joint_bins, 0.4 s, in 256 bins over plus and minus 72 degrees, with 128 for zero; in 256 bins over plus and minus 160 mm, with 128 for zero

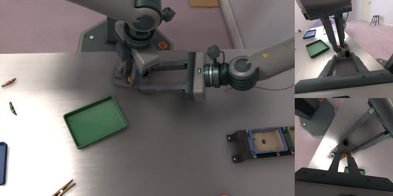R joints 110 13 -112 114 -78 67 151, 485 7 37, 0 -1 -100, 83 55 0, 27. L joints 89 52 -116 118 -26 25 -89, 475 54 18, -10 -89 -44, -99 11 0, 60. Torso joints 575. Camera 862 -22 672, -44 11 -89, -3 99 14

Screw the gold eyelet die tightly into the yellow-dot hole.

123 130 134 128 125 134 44 53 128 128 128 128 128 128 128 99 128
